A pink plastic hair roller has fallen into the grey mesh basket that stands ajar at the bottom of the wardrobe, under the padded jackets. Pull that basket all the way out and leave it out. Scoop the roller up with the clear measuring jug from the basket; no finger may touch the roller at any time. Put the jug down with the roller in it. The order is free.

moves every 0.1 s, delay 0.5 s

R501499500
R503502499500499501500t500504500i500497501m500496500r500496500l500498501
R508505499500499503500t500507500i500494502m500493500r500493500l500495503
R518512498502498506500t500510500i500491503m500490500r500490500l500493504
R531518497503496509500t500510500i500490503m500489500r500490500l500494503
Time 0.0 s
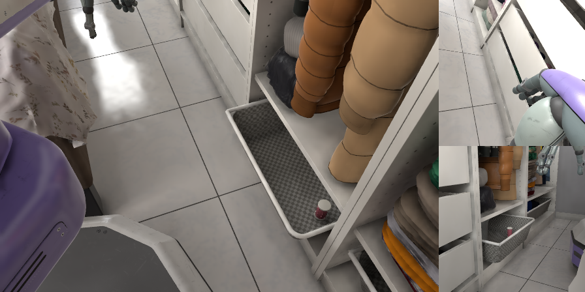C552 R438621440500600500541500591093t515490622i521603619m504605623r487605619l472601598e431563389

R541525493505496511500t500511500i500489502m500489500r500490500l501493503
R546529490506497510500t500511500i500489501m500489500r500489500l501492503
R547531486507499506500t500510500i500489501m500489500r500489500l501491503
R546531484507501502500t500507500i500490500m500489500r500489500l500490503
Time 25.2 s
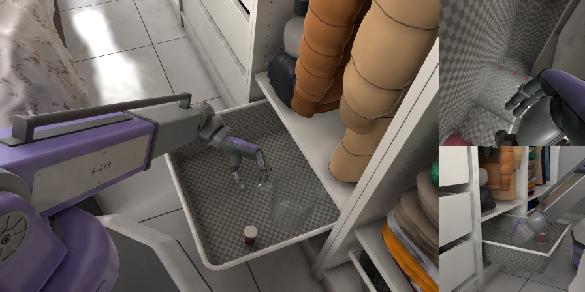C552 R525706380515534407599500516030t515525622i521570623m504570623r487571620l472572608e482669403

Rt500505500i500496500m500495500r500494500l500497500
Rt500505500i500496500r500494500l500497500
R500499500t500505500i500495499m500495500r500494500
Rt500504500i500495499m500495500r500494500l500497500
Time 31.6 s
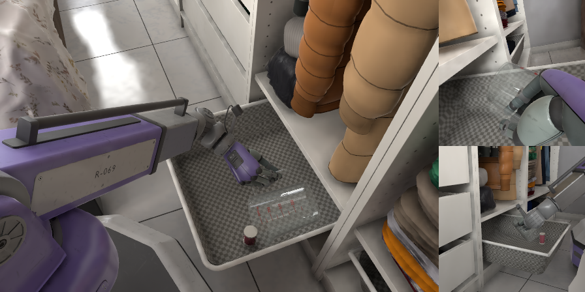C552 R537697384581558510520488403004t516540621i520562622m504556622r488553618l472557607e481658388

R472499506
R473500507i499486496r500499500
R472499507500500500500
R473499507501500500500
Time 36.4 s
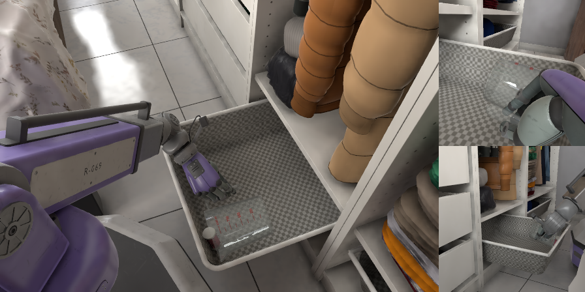C552 R509706378558581504530482406004t515539622i522560622m504556622r488553618l472556607e462656383

R489494496502499505500
R496492498500499509500
R503490501497499512500
R508490503494499516500
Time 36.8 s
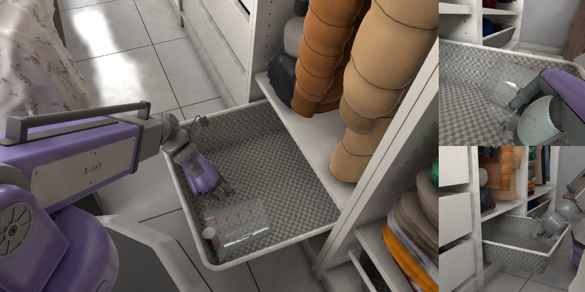C552 R508706377558582503530483406004t515539622i521560622m504556622r488554618l472557607e462656383

R509490504493498518500
R509490504493497519500
R508491504493497519500
R506492504493498517500
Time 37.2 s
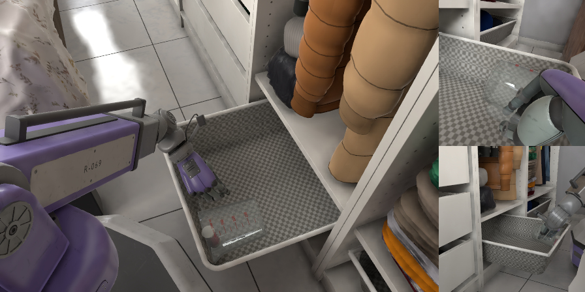C552 R505704377550586505533487406004t515539622i521560622m504556622r488553618l472557608e461651380

R505494504494498515500
R504495502496499511500
R503496502497499507500
hold
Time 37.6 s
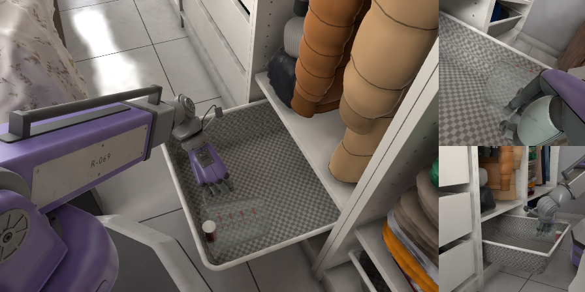C552 R507701378528596499538488408004t515539622i521560622m504556622r488554618l472557608e470644383

hold
hold
R501500499498498501500
R502500499496496502500
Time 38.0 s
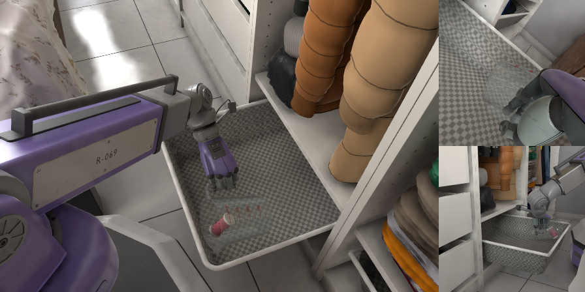C552 R509699379509599493542490410004t515539622i521560622m504556622r488554618l472557608e478639387

R503501498492492504500
R504501497490489505500
R505502497488487506500t499520491i499486495r501496498l501500500
R506502497487486506500
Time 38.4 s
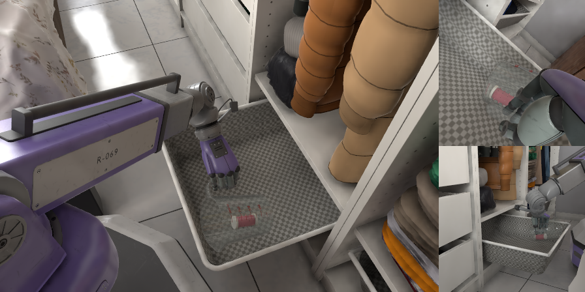C552 R509698379508599492543489410004t515539622i521560622m504556622r487554618l472557608e480639387

R505502498487486506500
R505502497487487506500l500498500
R505503497487487506500
R505503497487486506500
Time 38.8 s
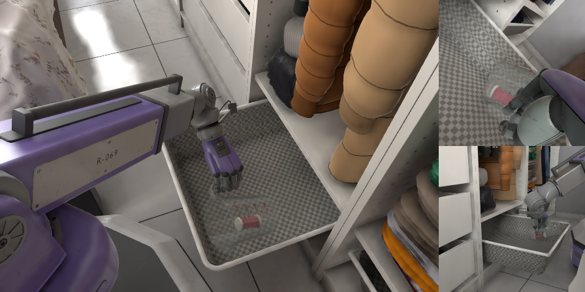C552 R510699378503598482554483418004t515539622i521560622m504556622r488554618l472557608e480641388

R505503497488486507500
R505502497488487507500r501497499l499500500
R505502497487487506500
R504503498487487506500
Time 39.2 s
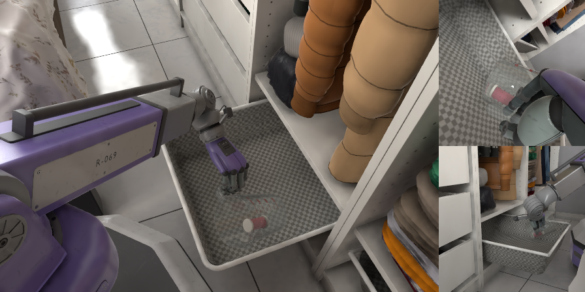C552 R512700376499594466570476433004t515539622i521560622m504556622r488554618l473557607e480645391

R504503497487486506500
R504503497488487506500
R504503497487487506500
R504503498487487506500r500496498l501500500
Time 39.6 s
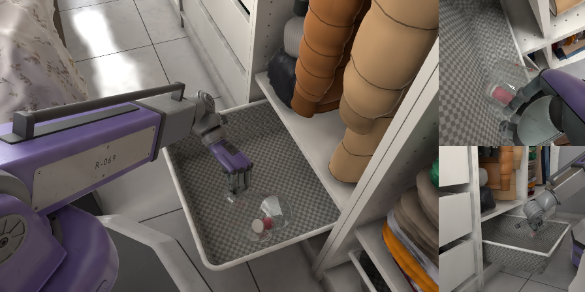C552 R514701374498587450583474451004t515539622i521560622m504556622r488554618l472557607e480649391

R504503497487487506500
R503503497488487506500
R503503497488487506500t500520491i499487496l500498500
R504503497487487506500
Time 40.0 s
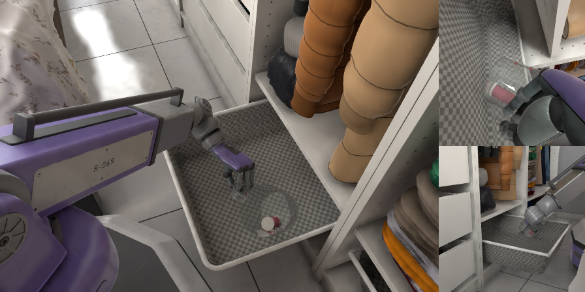C552 R516703373501577436593475472004t515539622i521560622m504556622r489554619l472557608e479654392

R504503496487487506500
R503503496487487506500
R503502496487487506500
R503503497487487506500
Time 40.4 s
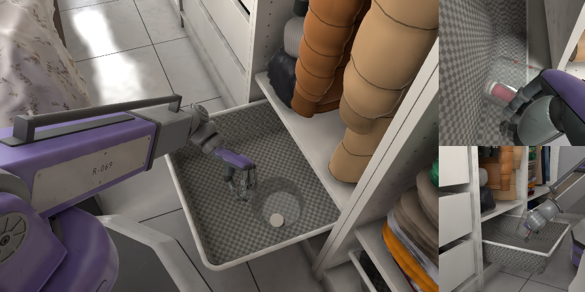C552 R517704371508565424598481493004t515539622i521559622m504556623r488555619l472558608e477658391

R503503497489488506500
R502504497490490505500
R501508498494494503500t502522490i499490497m500493497
R501512499497497501500
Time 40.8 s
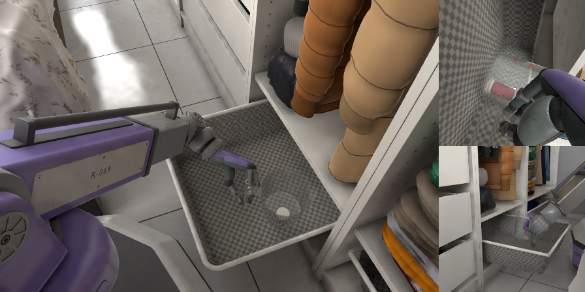C552 R519705370517552416599491514004t515538622i521558622m504556622r488555619l472557608e475662389

R500514500
R500512500
R500508500
hold
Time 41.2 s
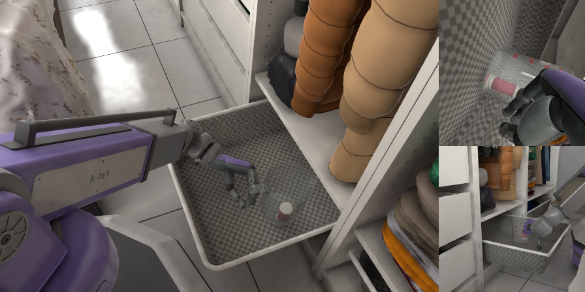C552 R520706368526540412596502529004t514537622i521557621m504556622r488555619l472557608e474665386

hold
hold
R500500500t501512496i500495499m500497499r500498499l500501500
R500500501t500499500i500499500m500499500r500501500l500501500
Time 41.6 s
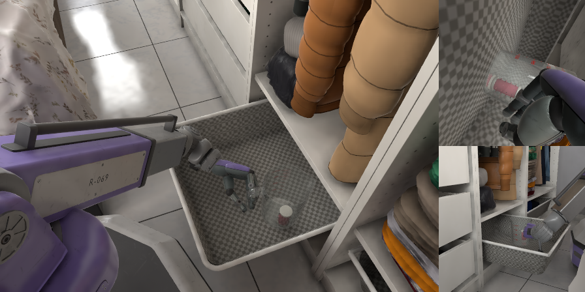C552 R521711368527539412595503531004t514538622i521558622m504556622r488554618l472556607e473670386

Ri500501500m500501500
Rr500501500
Rt500500499i500501500m500502499r500501500l500501500
R499499501i500501500r500502500l500502500
R498497506t500495500i500505501m500505500r500505500l500505500
R496494512t501493500i500510501m500508501r500509501l501507500
R494490519t501491500i500510501m500510501r500510501l500510500
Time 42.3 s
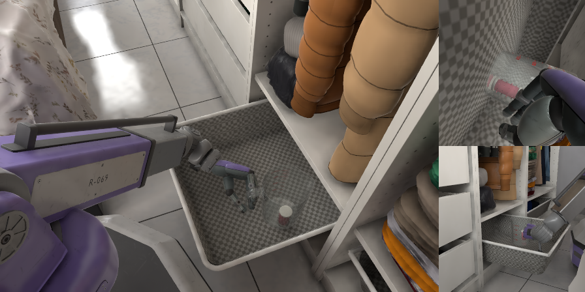C552 R521711368527539412595503531007t514535623i521558622m504556623r488555618l473557607e473671386

R493485523t501494500i500505500r500509501l500510500
R494476523t500497500l499507500
R494467521
R495458517
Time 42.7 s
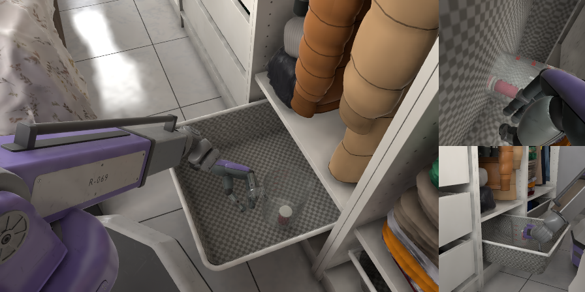C552 R520711369527539412595503531011t514534622i521561622m504559622r488557618l473559607e473670387

R495455515
R496464511
R498476508
R499488503
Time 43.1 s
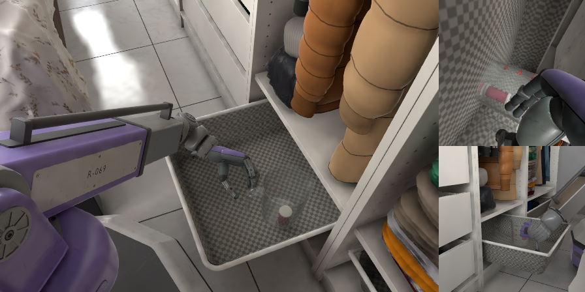C552 R518706378527539412595503531028t515526622i521569623m504569623r488569619l473570608e471666394

R500495501
hold
hold
hold
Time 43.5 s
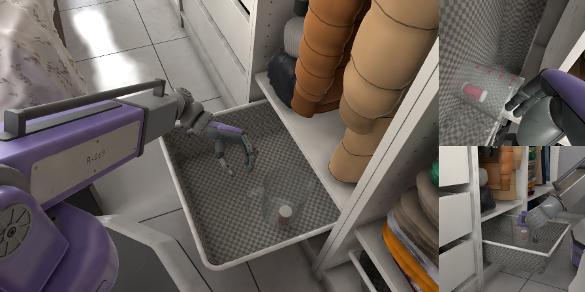C552 R516690384527539412595503531028t515526622i521569623m504569623r488569619l472571608e469652398

hold
hold
hold
hold
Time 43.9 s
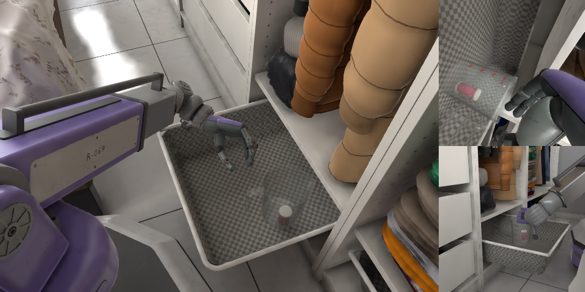C552 R516687385527539412595503531028t515526622i521569623m504569623r488569619l472571608e469649399

hold
hold
hold
hold
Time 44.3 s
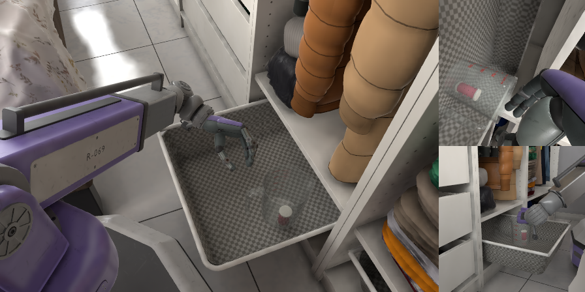C552 R516687385527539412595503531028t515526622i521569623m504569623r488569619l472571608e469649399

hold
hold
hold
hold
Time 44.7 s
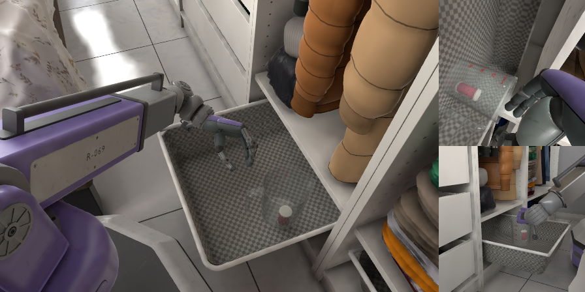C552 R516687385527539412595503531028t515526622i521569623m504569623r488569619l472571608e469649399

done
